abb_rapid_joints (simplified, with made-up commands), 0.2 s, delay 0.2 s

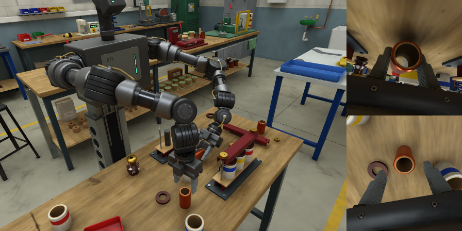R joints 99 10 -124 62 -65 23 -125, 648 -182 107, 0 0 -100, 100 0 0, 64. L joints 75 26 -101 78 -39 23 47, 553 49 35, -11 -70 -71, 99 -16 0, 42. Torso joints 759. Base. Camera 980 -609 695, -57 65 -49, 76 65 -3
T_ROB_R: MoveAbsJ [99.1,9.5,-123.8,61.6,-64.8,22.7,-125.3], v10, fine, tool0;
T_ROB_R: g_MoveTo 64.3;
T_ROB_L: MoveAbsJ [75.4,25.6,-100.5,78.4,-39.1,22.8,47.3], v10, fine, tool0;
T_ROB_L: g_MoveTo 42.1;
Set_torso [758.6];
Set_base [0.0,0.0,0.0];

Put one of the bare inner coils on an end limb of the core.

T_ROB_L: MoveAbsJ [81.1,28.1,-98.9,84.9,-41.5,23.1,52.1], v150, fine, tool0;
T_ROB_L: g_MoveTo 28.2;
